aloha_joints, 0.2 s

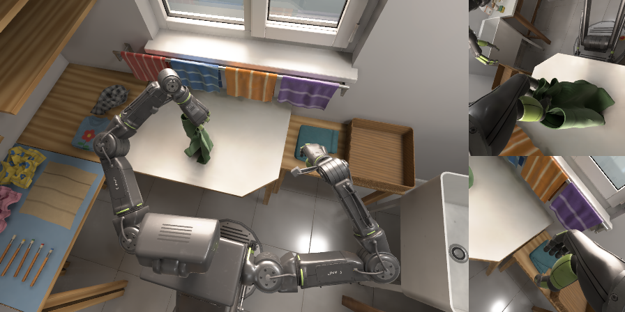R joints 104 74 -78 115 90 -76 24, 449 -292 1035, 1 1 -100, 94 34 1, 50, tips 15 14 124, 21 79 125, 4 79 125, -12 80 122, -27 82 109. L joints 115 32 -90 71 126 -97 -80, 504 156 1093, 28 15 -95, 50 82 28, 0, tips 24 -61 113, 21 -73 125, 5 -38 121, -13 -52 122, -27 -53 109. Torso joints 331. Base. Camera 80 -161 1887, 36 16 -92, 24 -97 -7
[2.011, 0.565, -1.575, 1.234, 2.198, -1.695, -1.394, 0.00, 0.024, -0.061, 0.113, 0.021, -0.073, 0.125, 0.005, -0.038, 0.121, -0.013, -0.052, 0.122, -0.027, -0.053, 0.109, 1.818, 1.286, -1.364, 2.002, 1.571, -1.330, 0.413, 0.52, 0.015, 0.014, 0.124, 0.021, 0.079, 0.125, 0.004, 0.079, 0.125, -0.012, 0.080, 0.122, -0.027, 0.082, 0.109, 0.331, 0.000, 0.000, 0.000]

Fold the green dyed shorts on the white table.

[1.981, 0.538, -1.586, 1.285, 2.163, -1.625, -1.321, 0.00, 0.020, -0.073, 0.105, 0.020, -0.057, 0.120, 0.006, -0.034, 0.118, -0.013, -0.052, 0.122, -0.027, -0.053, 0.109, 1.818, 1.287, -1.364, 2.003, 1.572, -1.331, 0.413, 0.52, 0.015, 0.014, 0.124, 0.021, 0.080, 0.126, 0.004, 0.080, 0.125, -0.012, 0.080, 0.122, -0.027, 0.082, 0.109, 0.331, 0.000, 0.000, 0.000]
